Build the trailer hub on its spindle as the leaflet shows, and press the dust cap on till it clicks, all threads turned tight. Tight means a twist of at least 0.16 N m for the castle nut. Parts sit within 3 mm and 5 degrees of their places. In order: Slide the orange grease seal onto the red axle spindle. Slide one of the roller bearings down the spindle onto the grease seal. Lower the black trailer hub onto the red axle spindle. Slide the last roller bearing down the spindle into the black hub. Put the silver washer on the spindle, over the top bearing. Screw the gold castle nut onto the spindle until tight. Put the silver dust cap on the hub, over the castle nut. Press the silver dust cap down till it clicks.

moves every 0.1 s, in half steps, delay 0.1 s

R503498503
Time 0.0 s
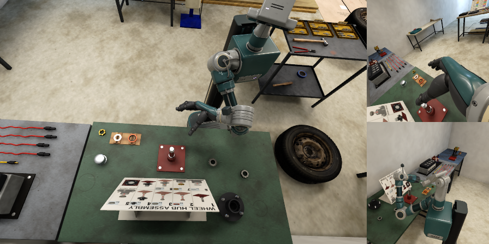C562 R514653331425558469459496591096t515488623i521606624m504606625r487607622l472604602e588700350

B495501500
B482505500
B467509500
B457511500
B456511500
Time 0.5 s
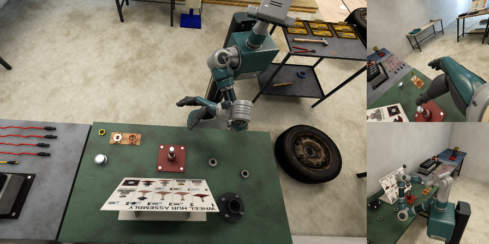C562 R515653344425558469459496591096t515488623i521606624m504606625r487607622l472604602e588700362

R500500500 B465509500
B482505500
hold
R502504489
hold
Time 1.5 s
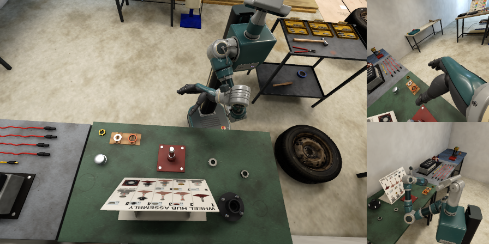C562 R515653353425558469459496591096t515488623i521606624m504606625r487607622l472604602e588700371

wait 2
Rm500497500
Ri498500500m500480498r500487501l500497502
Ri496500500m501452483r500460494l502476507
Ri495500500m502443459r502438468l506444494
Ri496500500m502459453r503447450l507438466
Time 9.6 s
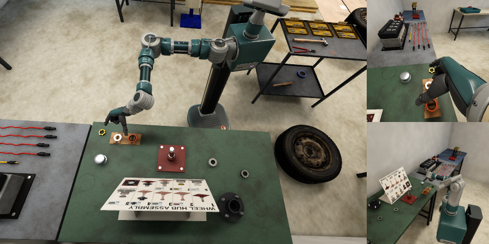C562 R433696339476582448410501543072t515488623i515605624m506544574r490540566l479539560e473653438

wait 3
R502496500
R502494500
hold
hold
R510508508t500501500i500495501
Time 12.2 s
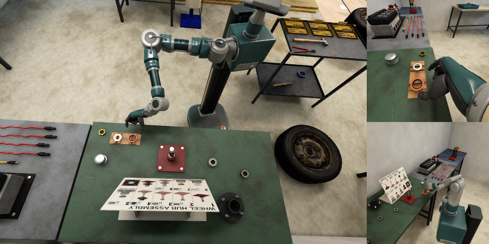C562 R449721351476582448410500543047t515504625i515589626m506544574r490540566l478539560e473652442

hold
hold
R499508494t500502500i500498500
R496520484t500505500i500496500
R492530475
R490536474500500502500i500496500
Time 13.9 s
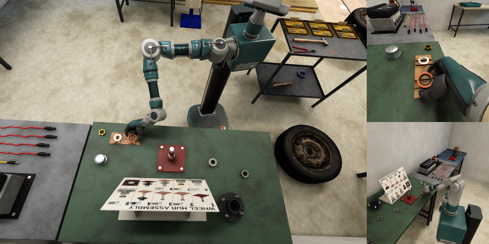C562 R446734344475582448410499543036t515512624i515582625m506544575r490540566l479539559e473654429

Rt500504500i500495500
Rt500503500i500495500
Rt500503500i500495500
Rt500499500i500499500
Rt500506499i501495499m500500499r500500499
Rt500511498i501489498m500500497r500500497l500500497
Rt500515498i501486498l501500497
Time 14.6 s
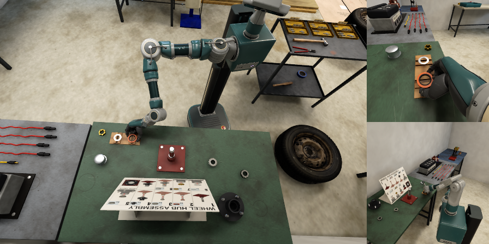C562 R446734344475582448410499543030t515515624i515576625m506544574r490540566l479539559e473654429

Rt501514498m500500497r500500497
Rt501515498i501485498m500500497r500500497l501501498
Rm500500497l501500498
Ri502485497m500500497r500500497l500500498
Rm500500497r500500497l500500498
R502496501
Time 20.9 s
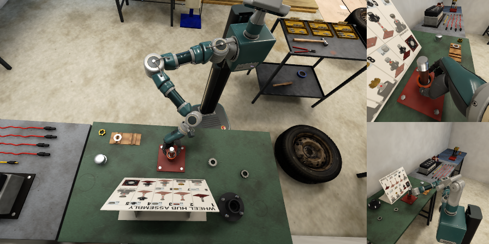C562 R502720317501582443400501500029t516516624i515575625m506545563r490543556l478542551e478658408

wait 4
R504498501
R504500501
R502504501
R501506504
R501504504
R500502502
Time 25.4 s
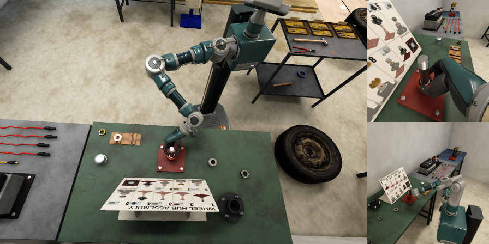C562 R502720317496581441400496500019t517523624i515570625m506544564r490541557l479540552e479659406

hold
hold
R502502508t499513497r500501500
R506486517t498506499i501494499m500500503r500500501l500500501
R521466536502498501500t497492501i500509501m500499506r500499504l501497503
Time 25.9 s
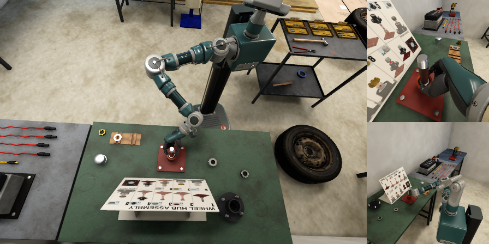C562 R502719318497582443400496500018t517524624i515569625m506545563r490542557l478541551e478659408

R539452551500496500500t498481501i500520501m500497509r500499507l501497506
R563460559500492500500t499478501i499523501m500500506r500499505l501498507
R585474556500490500500m500500506r500500503
R601486544500488500500r500500502
R607492534501488498500r500500502e520510446
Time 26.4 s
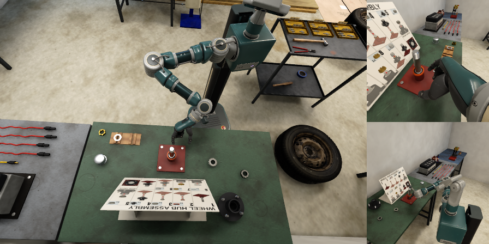C562 R520711332501582442400496492047t515504625i515589626m506543573r490540563l479539559e478659407

R610498523501486498500r500500502e531506429
R610500515500484500500r500500502e541512421
R610504503500484500500
R610506495501486498500
R609506483501486498500e570510414
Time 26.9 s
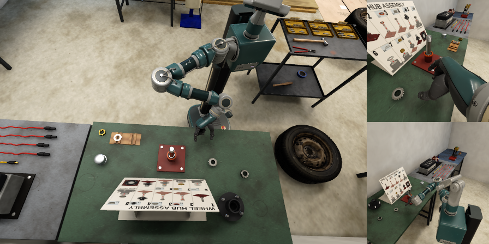C562 R549711335510582444402497479048t515504625i515589626m506543574r490540566l479539559e491663385

R609508472501484498500e575488417
R604510461501484498500e579472424
R600512454501484498500e579458432
R594514447500484498500
R588516438500486498500
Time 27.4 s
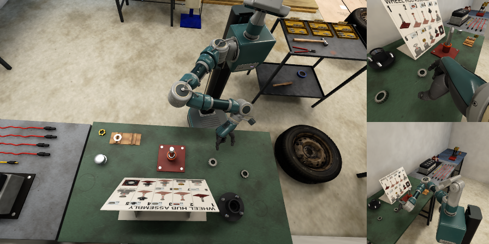C562 R577714323519582446406499465048t515504625i515589626m506543574r490540566l479539559e513657365

R581520432502486500500
R575522427500488500500
R566528429500490498500e565476470
R551532439500490498500
R531530458
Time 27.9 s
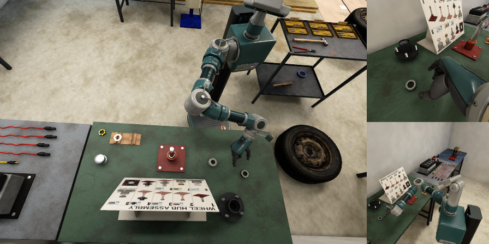C562 R596721305524582449410499456048t515504625i515589626m506543574r490540566l479539559e531655356

R512534481
R503520495500498500500
hold
hold
hold
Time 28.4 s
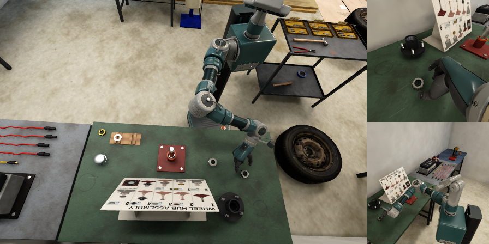C562 R597726302525583450411500454048t515504625i515589626m506543574r490540566l479539559e533658356

hold
R508510490t500503500i500496500
R514520480498500499500
R517530477
R514532482498500499500t500503500i500496500
R510530489i500496500
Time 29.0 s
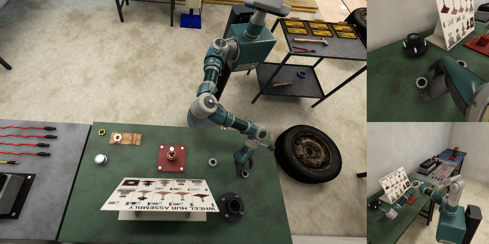C562 R600731298526582449411500455043t515506625i515586626m506543574r490540566l479539559e537662355

R505526495t500503500i500496500
R502514500t500503500i500495500
Ri500495500
R503500503t500503500i500495500
Rt500503500i500495500
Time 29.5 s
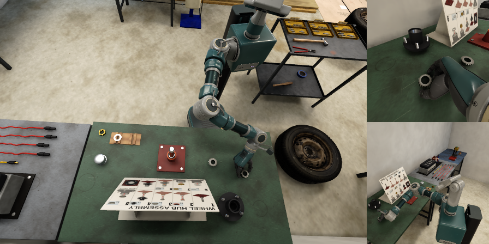C562 R601735296526581448411500455036t515510625i515578626m506543574r490540566l479539559e539664354

R500500502t500503500i500494500
Rt500504500i500494500
Rt500504500i500494500
Rt500505500i500494500
Rt500505500i500493500
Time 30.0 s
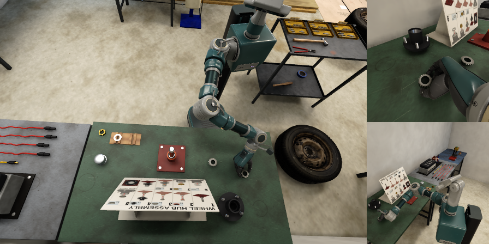C562 R601735296526581448411500455028t515515625i515572626m506543574r490540566l479539559e538664354

Rt500501500i500497500
Rt500506499i501493498r500500499
Rt501512498i502488497m500500497r500500497l500500498
Rt501513498i502487497l501500497
Rt500508499i501492498m500500497r500500497
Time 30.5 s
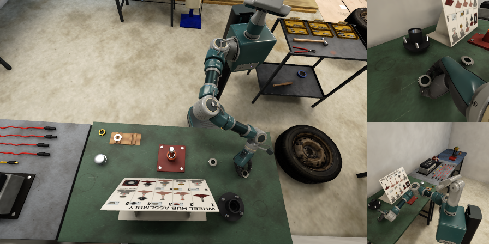C562 R601735296526582448411500454025t516516625i515569626m507543573r490540564l479539558e539664354

Rt500506499i500494498m500500497r500500497l501501497
Rm500500497r500500497
Rm500500497r500500497l500500498
Rm500500497r500501498l500501498
R500490502
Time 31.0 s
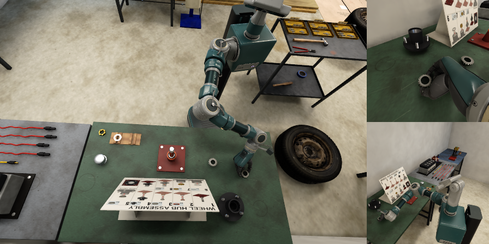C562 R601735296526582448411500454025t515516624i515569625m507543568r490540560l479539555e538664354

R500472502
R487452505m500501499r500501499l500501499
R465438510500498500500
R442432514500496500500t500508499i501492499m500501499r500501498
R426432517500494500500t501510499i502491498m500501498l500500499
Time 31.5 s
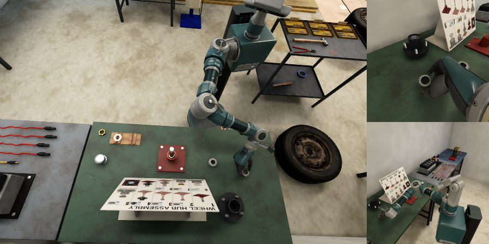C562 R596725297527582449411500454026t515516624i515569625m507544566r490542559l479541553e529657357

R416438520500494500500t501511499i502489498r499501498
R410442519500494500500t501513498i501488497m500500498l500501499
R408446520500494500500t501514498i501486497l500501499
R408450522500494500500m500500499r500501499e409476569
R407452522500494500500
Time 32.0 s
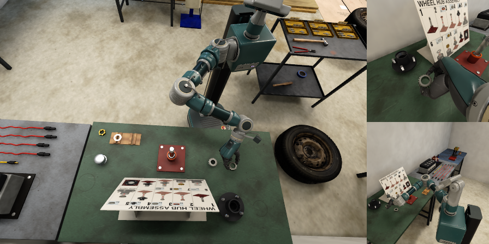C562 R572710302530582451414500449025t515517624i515569625m507545563r490543557l478542551e503649372

R407454522500492500500
R404456520500492500500t501514498
R404458520500492500500
R403460523500494500500
R403460523498494500500
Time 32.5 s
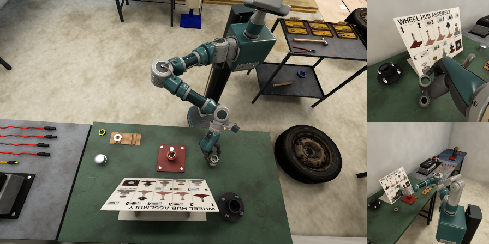C562 R546698307533582453418501443025t515517624i515568625m507545563r490543556l478542551e483650397

R402462521498494500500
R402464521500494500500
R400466521500494500500
R398470522500494500500e483536584
R403480523498494500500e489538575
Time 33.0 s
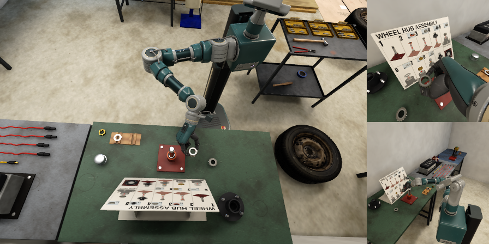C562 R519689312536582455421501438025t515517624i515568625m507545563r490543556l478542551e474658421

R412492521e494534561
R434506516500498502500
R465520510
R489522505
R499512502
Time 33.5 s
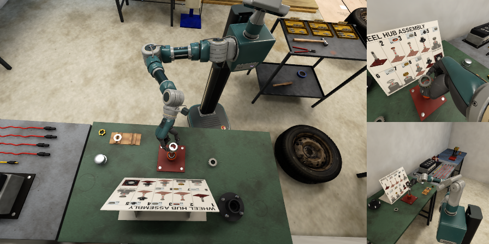C562 R501690316537582456423500436025t515517624i515568625m507545563r490543556l478542551e473663432

hold
R501498504500500500500
hold
hold
R502498501
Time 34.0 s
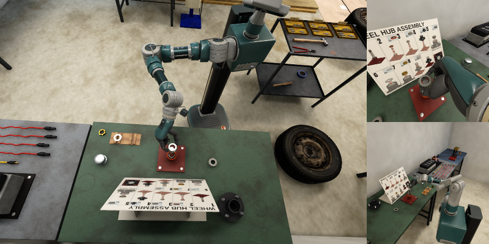C562 R501691316537582456423500436025t515517624i515568625m507545563r490543556l478542551e473663432

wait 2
R498500500
R496502499
R496506501
R500512502
R502516501
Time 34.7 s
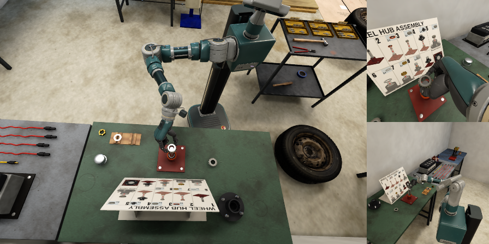C562 R500693315537582456423500436025t515517624i515568625m507545563r490543556l478542551e473663432

R502518501
R503518503
R501520504
R502522501
R502524501
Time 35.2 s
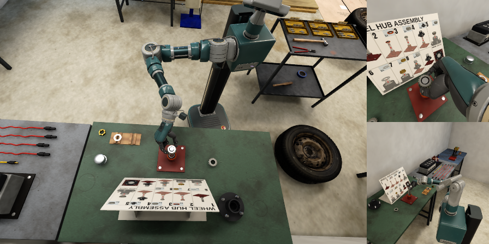C562 R500698315537582456423500436025t515516624i515568625m507545563r490543556l478542551e473662432

R502534501
R500544502
R500546502
R502546501e500506500
R502546501
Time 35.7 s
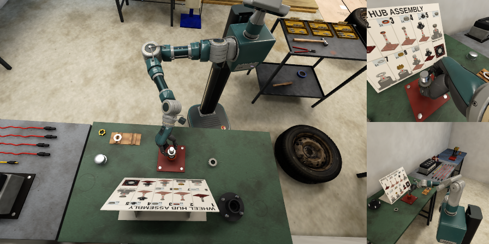C562 R500710315537582456423501436025t515516624i515568625m507545563r490543556l478542551e473662432

R502544501
R502536501
R502524501
R500512502t502515498
hold
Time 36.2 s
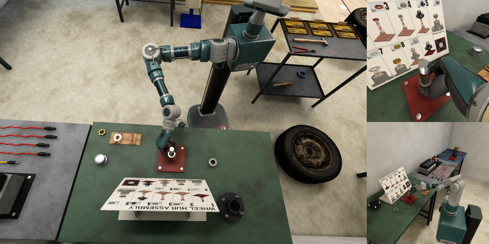C562 R500718315537582456423500436025t514516624i515568625m507545563r490543556l478542551e473662430

hold
R502498501t502511499i502490498
Rt501504500i501497500
R502496501t500499500i500501500
R500494502t500499500
R495486512t500498500i500502500
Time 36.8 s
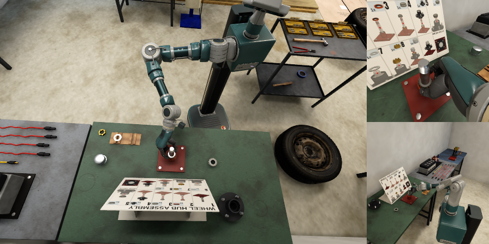C562 R500718315537582456423500436027t515515625i515570626m507545563r490543556l478542551e473662430

R485476524t500498500i500503500
R474456537t500495500i500507500m500500502r500499501l500499501
R466438547500502500500t500491500i500514500m500499505r500500503l500500503
R468420549500504502500t500487500i500518500m500498507r500499504l500499504e504516561
R483410541502506501500t500484500i500519500m500499508r500499503l501498506e505514538
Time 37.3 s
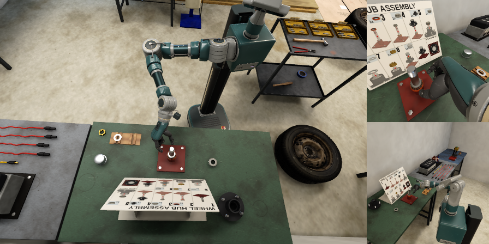C562 R493705325536582456422500437042t515506625i515583626m507544567r490543559l478542554e474665444

R512406516502508501500t500489500r500498506e500502500
R540412488504508501500t500496500m500500504l500499502e496488456
R567430460504508501500t500501500r500499505l500500502e495476419
R581452444504510501500r500500502
R588470436503510503500
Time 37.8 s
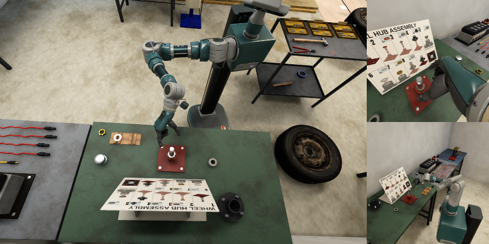C562 R503685320531584455417501444057t514497625i515595626m507543574r490540565l478540559e473661430

R587482434503510503500r500500501
R589490432502512501500l501499501
R587496432504512501500
R587502432505512503500
R587504434503510503500
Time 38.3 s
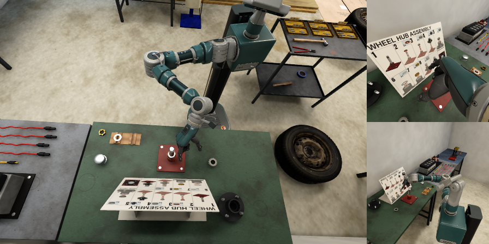C562 R526683302525586456412501453057t514497625i515595626m507543574r490540566l479539560e482649398

R587510434502510501500e568468398
R585514435502512501500
R583516433503512503500
R583522435505510503500
R583526435502510501500
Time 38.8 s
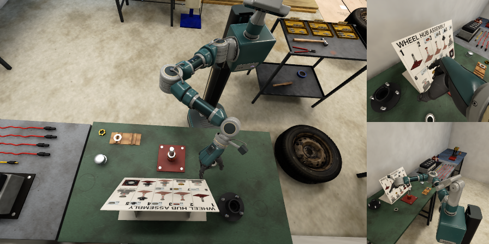C562 R549688283518588457407501462057t514497625i515595626m507543574r490540566l479539560e503643373

R581530436502510501500
R578536437502508501500
R576540439502508501500
R568546447500506502500
R556548458500506502500
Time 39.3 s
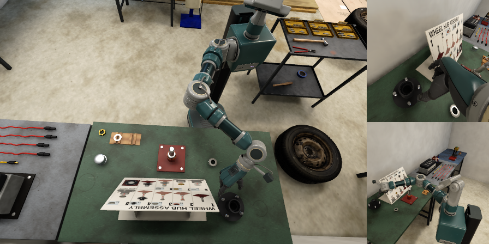C562 R569698266514590458405500470057t514497625i515595626m507543574r490540566l479539560e531647357

R533542474
R516532488
R504518499
hold
hold
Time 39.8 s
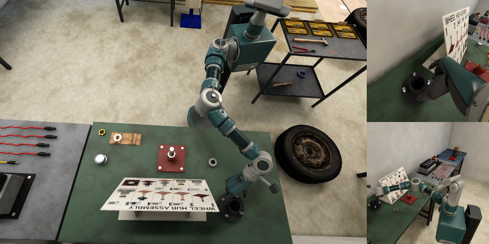C562 R574706262513590458404500471057t514497625i515595626m507543574r490540566l479539560e538651354

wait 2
Rt501499500i501502500m499500505
Rt501496500i504506500m498505523
Rt501493499i507508499m498527544
Rt500492498i507508498m500552545
Ri504504499m503553529
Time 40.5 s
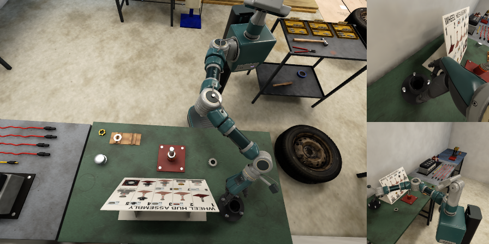C562 R574706262513590458404500471077t515491624i521602626m505565617r490540566l479539560e538651354

Ri503504499m501540509
Rm501520500
hold
hold
hold
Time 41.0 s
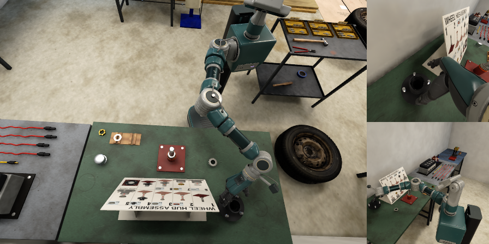C562 R574706262513590458404500471096t515488623i524605624m507607625r490540566l479539560e538651354

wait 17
R504512491t500508502i500497501m500497500
R508526480t500514502i500492501m500491500
R509538477t500516501i500488501m500488500
R508540480t500512500i500488500m500488500
R505538486t500503499i500490499m500488500
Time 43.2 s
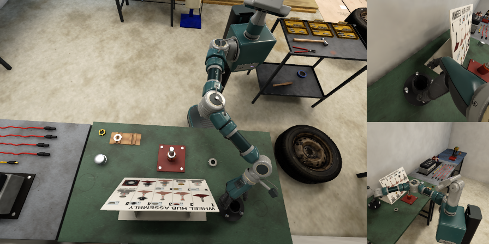C562 R575712258513590458404500471079t515502625i524595626m507597625r490540566l479539560e545656353

R504534493t500503500i500496500m500495500
R500530500i500496500m500495500
R501528504
R501516504
hold
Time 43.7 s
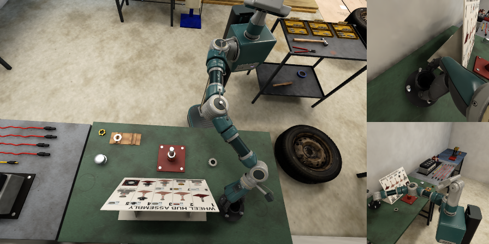C562 R575721256513590458404500471065t515506624i524587625m507587625r490540566l479539560e548661352

hold
hold
Rt500504500i500495500m500495500
hold
Rt500504500i500495500m500495500
Rt500499500i500495500m500495500
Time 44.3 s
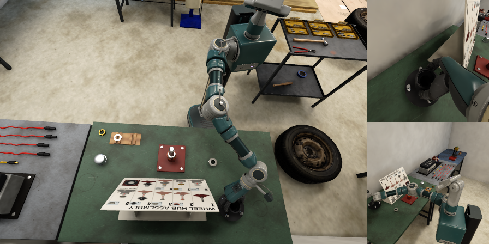C562 R576721256513590458404500471059t515508624i524582625m507582625r490540566l479539560e548660352

Ri500495500m500495500
Ri500495500m500495500
Ri500495500m500495500
Ri500501500m500495500
Rt500509500i499496499m500497499r500500499l500500499
Rt502527497i499488498m499490497r500500497l500500498
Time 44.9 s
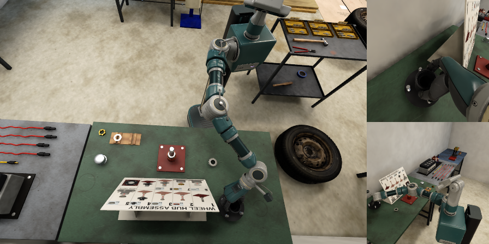C562 R575721256513590458404500471055t515507624i524577625m507576626r490540566l479539560e548660352

Rt503543490i498479495m499482493l501500497
Rt504546487i498477494m499479492r500500497
Rt504547486i498475494m499477492r500500497l501501497
Rr500500497
Rm500477492r500500497l500500498
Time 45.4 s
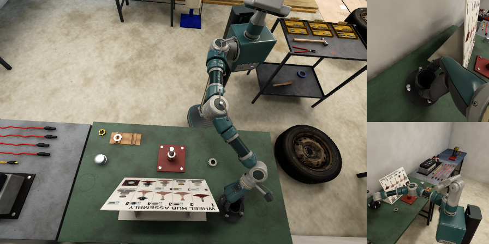C562 R576721256513590458404500471050t515511625i524576625m505576625r490540562l479540556e548660352

Ri497474493r500500497l500500498
hold
R502496501r500501497l500501498
R502492501
R502488501
R500484502r500501498l500501498
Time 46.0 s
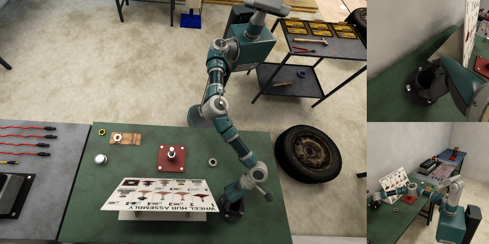C562 R576721256513590458404500471050t514511625i524576625m506576625r490541558l479540553e548660352

R501482504
R501480504
R501476506t506546486r499502499l500501500
R501472506
R501474506
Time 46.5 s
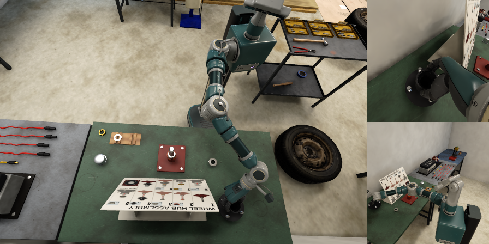C562 R576720256513590458404500471050t511511624i524576625m506576625r490543556l478542551e547659352

Rt510546486
R500478508
hold
Rt507547486i498476494
R501488506
